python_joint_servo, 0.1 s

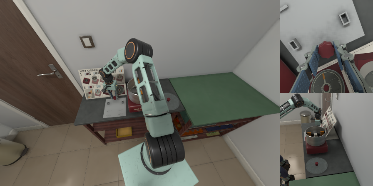R joints 12 55 33 87 -37 50 -115, 581 90 49, -1 -2 -100, 51 86 -2, 33. Torso joints 379. Base. Camera -8 103 713, 61 -28 -75, -41 -91 0
arm.servo_j([0.215, 0.959, 0.585, 1.519, -0.651, 0.876, -2.000])
arm.gripper.move(0.033)
torso.move(0.379)
base.move(0.000, 0.000, 0.000)

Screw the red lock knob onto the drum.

arm.servo_j([0.241, 0.882, 0.623, 1.521, -0.607, 0.950, -2.026])
arm.gripper.move(0.000)
